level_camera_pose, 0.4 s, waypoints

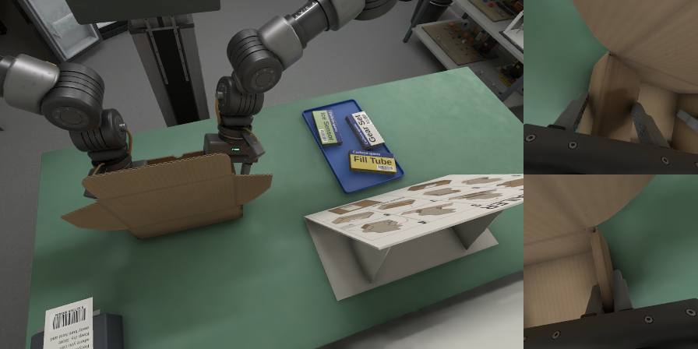R -259 602 236, 9 91 -40, -97 -1 -24, 9. L -57 572 294, -15 86 -49, -93 -29 -23, 65. Base. Camera 629, 4 87 49, 100 -4 0
R435650309509591460403499476009 L486643323485586451407471477065 B500500500

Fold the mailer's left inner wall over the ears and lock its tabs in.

R436653309509591460403499475006 L489648322510590458403499476034
